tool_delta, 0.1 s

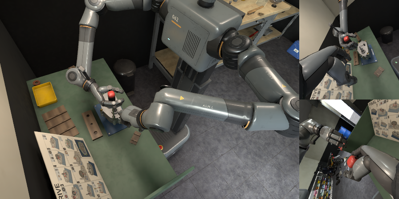R -62 657 466, 99 0 12, 11 34 -93, 22, tips 16 28 124, 25 66 124, 6 66 125, -14 67 121. L 2 642 327, -1 100 0, 79 1 -62, 58, tips 16 -9 124, 27 -84 125, 6 -84 125, -13 -40 67. Base. Camera 1807, 8 82 57, 99 -10 0

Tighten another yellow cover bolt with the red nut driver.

R500501500500500500501t500501500i500500500r500500500 L500500500500500500501t500500500i501500500m500500500r500500500 B500500500
